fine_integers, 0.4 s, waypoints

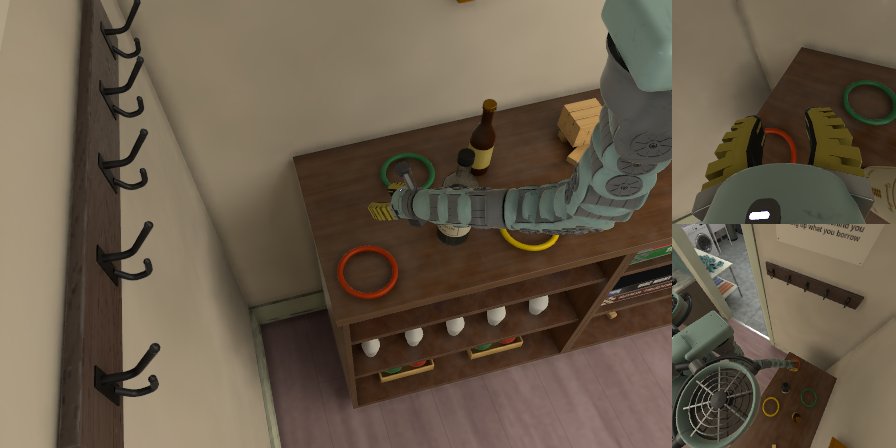R 539 -291 234, 58 -57 -58, -70 -71 0, 45. Camera 617 496 1262, 3 -58 -81, -100 4 -7
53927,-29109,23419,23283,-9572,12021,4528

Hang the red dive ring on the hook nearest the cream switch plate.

53930,-29133,13183,23295,-9560,12013,4370
